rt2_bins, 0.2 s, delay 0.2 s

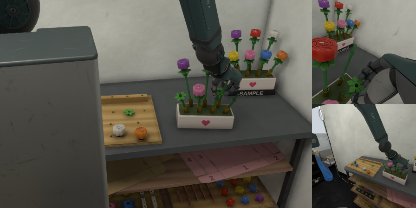R 420 -558 161, 39 4 -92, 4 -100 -2, 27, tips 16 23 125, 24 70 126, 7 60 125. Base. Camera -433 -96 669, 83 -23 -51, -26 -97 2

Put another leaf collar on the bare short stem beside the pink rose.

0 130 128 121 128 128 128 222 128 128 128 128 128 128 128 128 128 128 128 128
